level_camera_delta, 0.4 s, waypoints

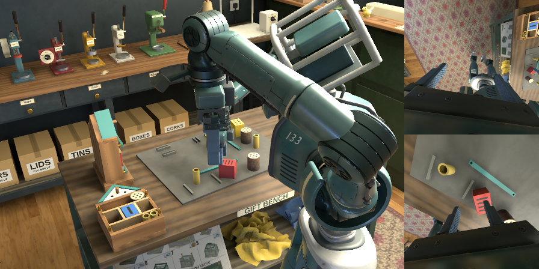R 29 829 1355, 0 100 -2, 26 2 97, 54. L -4 399 710, 0 100 0, -7 0 100, 110. Base. Camera 935, -2 48 88, 100 5 0

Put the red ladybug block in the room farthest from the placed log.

R520501524501497500500 L500501501 B500500500
